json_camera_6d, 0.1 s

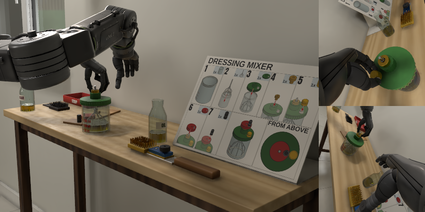R -104 -64 1179, 0 95 30, 5 -30 95, 81, tips 13 -25 94, 17 104 95, 3 104 96, -11 105 93, -24 99 76. L -216 -54 1480, -1 98 22, -99 -4 14, 16, tips 14 -25 105, 20 -53 105, 6 -54 105, -9 -36 47, -18 -35 43. Base. Camera 394, 1 -98 -21
{"right": {"position": [-0.104, -0.064, 1.179], "rotation": [-0.999, -0.014, 0.048, 0.050, -0.301, 0.952], "gripper": 0.081, "thumb": [0.013, -0.025, 0.094], "index": [0.017, 0.104, 0.095], "middle": [0.003, 0.104, 0.096], "ring": [-0.011, 0.105, 0.093], "little": [-0.024, 0.099, 0.076]}, "left": {"position": [-0.216, -0.054, 1.480], "rotation": [-0.146, 0.215, -0.966, -0.989, -0.042, 0.140], "gripper": 0.016, "thumb": [0.014, -0.025, 0.105], "index": [0.020, -0.053, 0.105], "middle": [0.006, -0.054, 0.105], "ring": [-0.009, -0.036, 0.047], "little": [-0.018, -0.035, 0.043]}, "base": [0.000, 0.000, 0.000]}

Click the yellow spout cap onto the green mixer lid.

{"right": {"position": [-0.104, -0.064, 1.179], "rotation": [-0.999, -0.014, 0.048, 0.050, -0.301, 0.952], "gripper": 0.081, "thumb": [0.013, -0.025, 0.094], "index": [0.018, 0.104, 0.095], "middle": [0.003, 0.104, 0.096], "ring": [-0.011, 0.105, 0.093], "little": [-0.024, 0.100, 0.075]}, "left": {"position": [-0.216, -0.058, 1.479], "rotation": [-0.146, 0.215, -0.966, -0.989, -0.042, 0.140], "gripper": 0.000, "thumb": [0.015, -0.042, 0.099], "index": [0.019, -0.044, 0.102], "middle": [0.005, -0.046, 0.102], "ring": [-0.009, -0.036, 0.047], "little": [-0.018, -0.035, 0.043]}, "base": [0.000, 0.000, 0.000]}
